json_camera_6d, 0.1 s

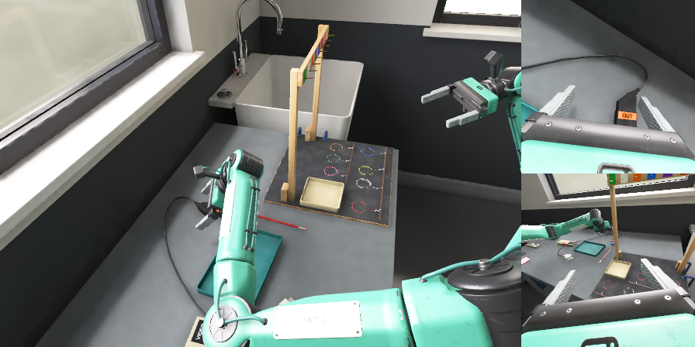R 468 -167 904, -94 34 8, -18 -66 73, 110. L -159 96 961, -59 54 61, 1 -75 67, 110. Camera 1549, -4 -77 -64
{"right": {"position": [0.468, -0.167, 0.904], "rotation": [-0.306, -0.667, -0.680, -0.177, -0.662, 0.729], "gripper": 0.110}, "left": {"position": [-0.159, 0.096, 0.961], "rotation": [-0.809, -0.398, -0.433, 0.010, -0.745, 0.667], "gripper": 0.110}}

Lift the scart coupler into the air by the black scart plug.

{"right": {"position": [0.468, -0.167, 0.904], "rotation": [-0.304, -0.667, -0.681, -0.177, -0.662, 0.728], "gripper": 0.110}, "left": {"position": [-0.157, 0.080, 0.970], "rotation": [-0.800, -0.439, -0.408, 0.022, -0.703, 0.711], "gripper": 0.110}}
